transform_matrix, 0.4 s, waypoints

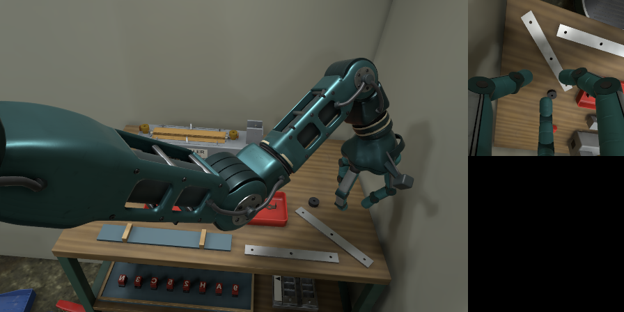R 358 -455 114, -4 5 -100, 32 95 3, 39, tips 0 -28 152, 24 14 152, -24 14 152. Base. Camera -88 -204 574, 78 -3 -63, 0 -100 4
matrix: -0.947 0.318 -0.040 0.358 0.316 0.947 0.050 -0.455 0.054 0.034 -0.998 0.114; gripper: 0.039; thumb: 0.000 -0.028 0.152; index: 0.024 0.014 0.152; middle: -0.024 0.014 0.152
base: 0.000 0.000 0.000

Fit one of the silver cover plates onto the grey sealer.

matrix: -0.947 0.318 -0.040 0.358 0.316 0.948 0.049 -0.456 0.054 0.034 -0.998 0.058; middle: -0.023 0.013 0.152
